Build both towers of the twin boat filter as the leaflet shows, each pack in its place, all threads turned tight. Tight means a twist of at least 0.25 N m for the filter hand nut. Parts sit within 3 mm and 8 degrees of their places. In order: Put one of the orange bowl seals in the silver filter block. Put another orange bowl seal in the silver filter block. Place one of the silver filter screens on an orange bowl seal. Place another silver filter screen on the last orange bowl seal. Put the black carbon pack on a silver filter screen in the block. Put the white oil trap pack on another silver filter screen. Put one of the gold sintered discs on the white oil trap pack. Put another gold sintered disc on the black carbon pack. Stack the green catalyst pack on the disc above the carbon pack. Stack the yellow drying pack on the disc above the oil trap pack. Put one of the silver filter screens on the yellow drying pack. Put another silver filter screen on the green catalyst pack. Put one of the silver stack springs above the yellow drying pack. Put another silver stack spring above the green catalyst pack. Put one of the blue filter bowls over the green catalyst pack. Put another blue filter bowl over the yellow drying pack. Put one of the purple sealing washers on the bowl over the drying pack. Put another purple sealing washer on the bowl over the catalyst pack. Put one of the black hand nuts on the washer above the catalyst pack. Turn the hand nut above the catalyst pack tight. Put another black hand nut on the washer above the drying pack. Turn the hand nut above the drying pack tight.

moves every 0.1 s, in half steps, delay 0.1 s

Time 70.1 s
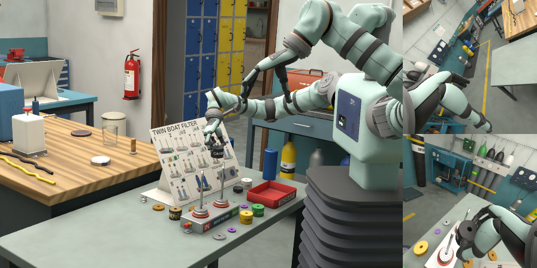C515 R519622653533590473438500422024t513514591i513564591m505538553e574601728 L538550517500600500600500508080t513510603i518411604m503410605e617544490

R503496500
R513496493t500506499
R523498483
R526502481
R526504484i501493498
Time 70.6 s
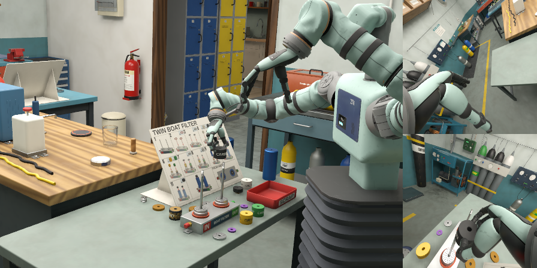C515 R522622651533591473437500422024t514514591i514564591m505538553e574601728 L538550517500600500600500508080t513510603i518411604m503410605e617544490

R517506489
R509508495500500500500
R504510499
R503510500i500494499
R501512501
